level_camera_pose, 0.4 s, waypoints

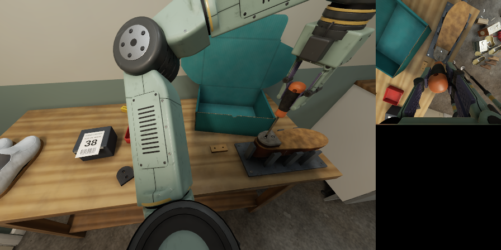R 263 196 290, 2 100 3, 52 1 -86, 33. Base. Head -4 46. Camera 499, 0 72 69, 100 0 0
R566549322502600503552501414033 B500500500 E500500

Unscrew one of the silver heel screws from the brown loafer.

R565550323502600503600498492023 E499499
